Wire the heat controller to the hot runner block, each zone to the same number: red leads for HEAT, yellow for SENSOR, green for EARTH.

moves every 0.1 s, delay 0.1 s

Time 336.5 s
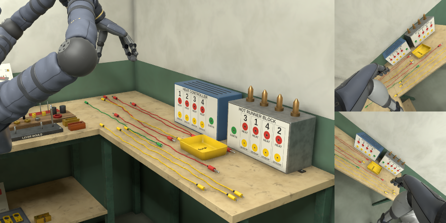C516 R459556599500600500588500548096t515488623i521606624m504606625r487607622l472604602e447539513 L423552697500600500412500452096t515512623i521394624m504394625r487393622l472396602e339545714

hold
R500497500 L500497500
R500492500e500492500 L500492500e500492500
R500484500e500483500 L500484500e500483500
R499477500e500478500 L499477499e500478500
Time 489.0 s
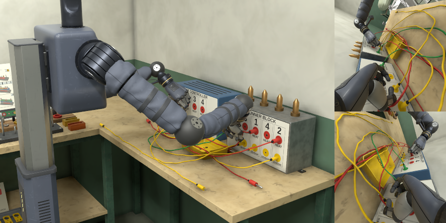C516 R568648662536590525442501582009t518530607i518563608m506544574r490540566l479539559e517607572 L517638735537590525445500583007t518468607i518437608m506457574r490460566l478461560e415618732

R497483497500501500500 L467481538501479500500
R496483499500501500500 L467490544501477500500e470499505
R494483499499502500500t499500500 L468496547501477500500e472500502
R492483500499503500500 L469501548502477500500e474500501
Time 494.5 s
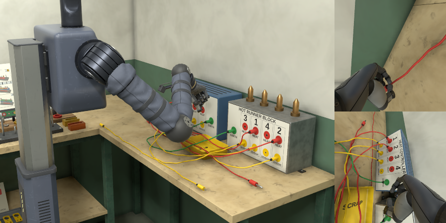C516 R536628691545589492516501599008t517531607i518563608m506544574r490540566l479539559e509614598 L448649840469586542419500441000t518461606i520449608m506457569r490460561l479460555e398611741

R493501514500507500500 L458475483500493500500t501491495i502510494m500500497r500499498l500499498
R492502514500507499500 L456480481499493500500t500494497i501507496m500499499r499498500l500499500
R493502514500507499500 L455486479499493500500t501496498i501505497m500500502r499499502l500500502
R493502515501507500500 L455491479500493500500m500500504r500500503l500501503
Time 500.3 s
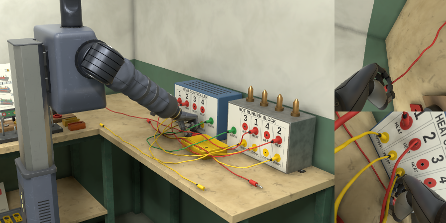C516 R529666722538591486562486577000t518536607i519555608m506544574r490540566l479539559e498604631 L376635818458586529442500418000t518461606i520449608m506455563r489457556l478458551e354617715

Rt500498499i501495499
Rt501505497i501494497r500500499
Rt501511494i502490493m500500498r500500497l500501498
Rt501511495i501492495m500500497
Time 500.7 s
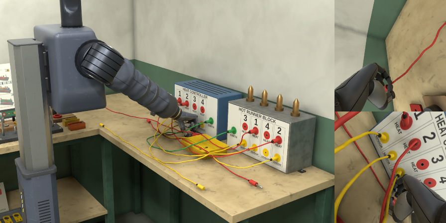C516 R529666722538591486562486577000t518536606i519552608m506544573r490540565l479539559e498604631 L376635818458586529442500418000t518461606i520449608m506455563r489457556l478458551e354617715

Ri502491495m500500497r500500497l500500498
Rt501511494i502491494m500500497l500500498
Rt501511494i502490493r499501498
Rt501512494i502489493 L501500499
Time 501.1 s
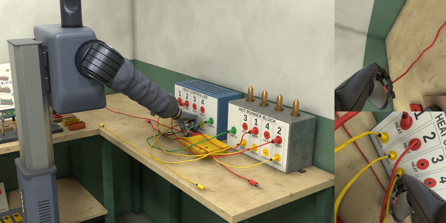C516 R529666722538591486562486577000t518537606i519552608m506544569r490541562l478540556e498604631 L376635818458586529442500418000t518461606i520449608m506455563r489457556l478458551e354617715

R500499500t501513493 L502500498
R500497500t501512493r500500499 L506499496500502500500
R500494500t501509495i501491494 L511499492500504500500
R499491499t500506497i500494497 L520499485500508500500
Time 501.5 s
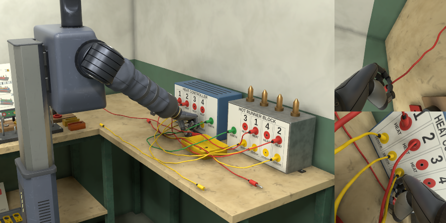C516 R529666722538591486562486577000t518537607i520552608m506544569r490541561l478540556e499604631 L378635817458586530441500419000t518461606i520449608m506455563r489457556l478458551e354617715

R498487499t500504498i500495498m500500501r500500501l501500501 L529499478499512500500
R496483500i500495497 L537497472499516500500
R494480500e507493499 L542497468499519500500
R493477500t501506497i501494496e510489500 L546496465499521500500t502483489i503516487
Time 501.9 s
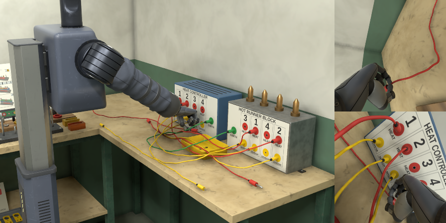C516 R528659722538591486562486578000t518537607i519552609m506544570r490541562l479540556e501603630 L391634807465586537426499433000t518461606i520449608m506455563r489457556l478458551e352618711

R492475500t501507497e513485500 L547495464498522500500t503480486i504519484
R491474499499498501500e513485499 L548495463498523500500t504477484i505521482
R491472498499497501500t501508496i502492495m500500499r500500499l500500499e512487497 L548494463499523499500t504476482i505522480
R492471496499497500500 L547494463499523499500t503479485i505520483l501501500e501498505
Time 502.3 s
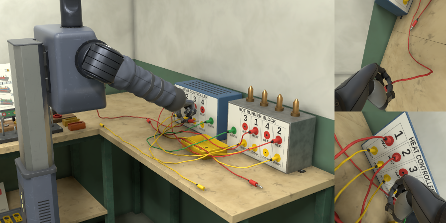C516 R524648722538591487560486579000t518537607i519552609m506544570r490541562l479540556e506597629 L413632792478586545408498460000t518461606i519449608m506455563r489457556l478458551e350617709

R492471495499496500500t501508496 L547494462498523500500t503481488i504518486m500500501r500501501l501501501e503498510
R494473490499494501500r500500499e513496487 L547494462498523500500t502484490i503516488m500500502r500501502l501501502
R498477483499491501500t499505498i497496497e517499478 L546494463498524500500t502487492i503513490m500501503r500501503l501501502
R502483474499487501500m500500501r500500501 L547494463498524500500t501490494i502511493m500501503r500501503l501501502
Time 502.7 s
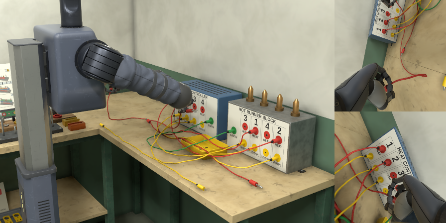C516 R521637718539591489554488583000t519537607i522551609m506544569r490541561l479540555e511594626 L434630776494587548400497494000t518461606i519449608m506455564r490458557l478459552e351616713

R507488466498484501500t500505497l500500501 L547493462499523499500t501493496i502508495m500501503l500501502
R510493459497481502500t501506497i502494496 L547494462499523499500t500496498i501505497m500500503r500501502l500501502
R511495456497480502500i502493496 L547494463498523500500m500500503r500501503l500500502e524495528
R512496455498479502500 L547495464498523500500i501506496m500500503l501500502e530496528
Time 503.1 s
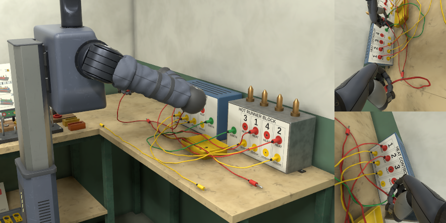C516 R524632703540592496531491594000t518538607i520552609m506544570r490541562l478540556e522593608 L455628760511588546404497528000t517462607i519449609m506457568r490459560l478460555e357613723

R514497456498479502500t500505497i500494496m500500501l501500500 L547495465498523499500t501494497e535497525
R518498456497479502500 L547497465498521499500i502507495e540500521
R522500455497478502500t500506497i499493496 L547499466499520500500t501493496i502508495e545504516
R526502454497477502500t500507496i500493495 L547502467499519500500t501492496i501508494e548508510
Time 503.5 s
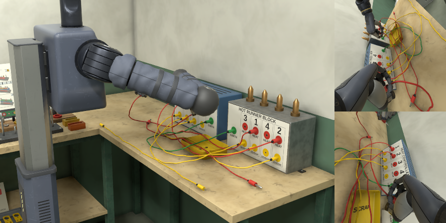C516 R531631685538592505500495600000t518537607i520552609m506544571r490541562l479540556e529586583 L475626744524589538418498558000t518462606i521449609m506457570r490459562l479460556e371612734

R530503454497477502500t501506497i501494496 L547504469498517499500e549509504
R532504457497478502500t500505498i501495497 L545506471498516499500t501491495i502509493m500500499e548509499
R533504461498480502500r500500501 L543507475499514499500t501490495i502510493r500500499e546507496
R531506468498482502500l500500501 L539509481499512500500l500500499e540505494
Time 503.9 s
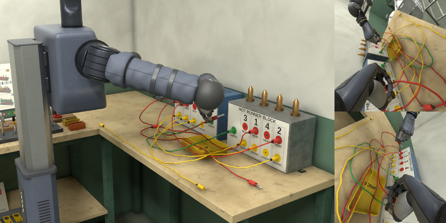C516 R543632666533593513468499595000t518537607i519552609m506544571r490541562l479540556e530575561 L496628731533590529436499577000t517462606i519449608m506457570r490459562l479460556e392616737

R528507477498484502500i501494496 L534512487499510500500t502489494i503511492e533504493
R524508485499487501500t500506497 L528515494500507499500
R521509491499491501500i502493495m500500499r500500499l500500499 L522516500500505499500t502488493i503512491
R516508496499493500500t501507496m500500498r500500498 L516513503t502487493i503513491m500500499
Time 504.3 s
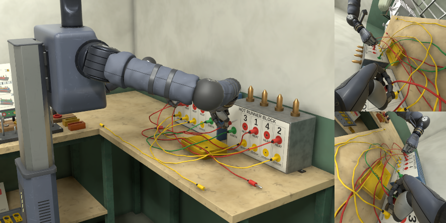C516 R556636657528595517448500585000t518537607i519552609m506544570r490541563l478540557e529575557 L511635726537590524447499585000t517461606i519449608m507457569r490459562l478460556e409617734

R511506498499495500500t501508496i501492495l500501498 L512510502500502500500r500499499
R507504498t500505497i499494496 L507506502t502486492i503514490m500499498r500499498l501499498
R504502499t500506497 L503502501m500500497r500499497
R501500500500499499500t500505498i501495497l501500500 Lt502485491i503515489m500500497l501499498
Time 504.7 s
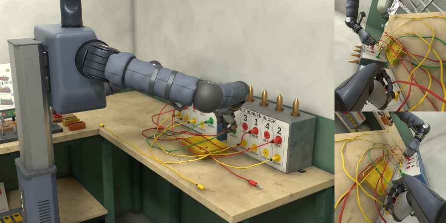C516 R560638656527595518444500583000t518537607i519552609m506543569r490541561l478540555e529577559 L515638727537590523448499586000t517461606i519449608m507456568r490459560l479460554e412617733

Rm500500501 L500500500m500500497r500499497l500499498
R500500500500500500500r500500501l501499501 Lt502484490i503515488
R500500500 Lm500499498r500499498l500499498
hold
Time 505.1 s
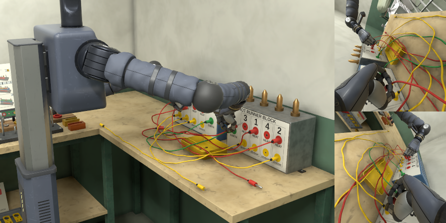C516 R560638656527595518443500582000t518537607i519552609m507543569r490541562l479540556e530577559 L515638727537590523448499586000t518461606i519449608m507455564r490457557l478458551e413617733

hold
R501501500499499501500 L500500500499499500500
R502502501497497503500 L501500500498496501500m500500499
R504504503494494505500 L503500501498493502500
R507507504492492508500 L505500501498491503500
